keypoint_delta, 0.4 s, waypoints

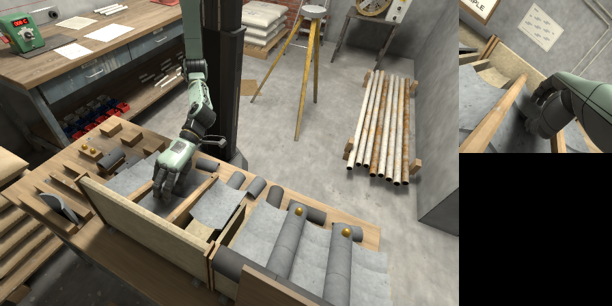R -158 620 423, -24 86 -45, -40 -51 -76, 43, tips 20 26 147, 31 86 150, 8 90 150, -13 48 79. Base. Camera 788, 2 72 69, 100 -3 0

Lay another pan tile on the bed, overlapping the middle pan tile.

R498501494497498499501503505t500501501i500500500m501496500r500500500 B500500500
